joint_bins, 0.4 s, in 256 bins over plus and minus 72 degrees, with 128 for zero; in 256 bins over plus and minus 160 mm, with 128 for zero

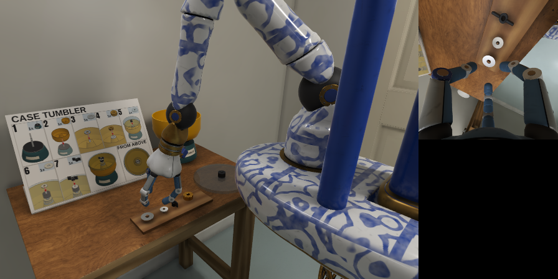R joints -41 38 4 132 15 -8 -143, 349 286 85, 22 22 -95, -97 17 -19, 48, tips 0 -32 146, 28 16 147, -28 16 146. Torso joints 573. Base. Camera -223 613 510, 68 -63 -36, -67 -74 3

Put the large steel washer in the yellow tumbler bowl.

121 132 121 119 130 142 128 86 128 128 128 128 128 128 128 128 128 128 128 128 128
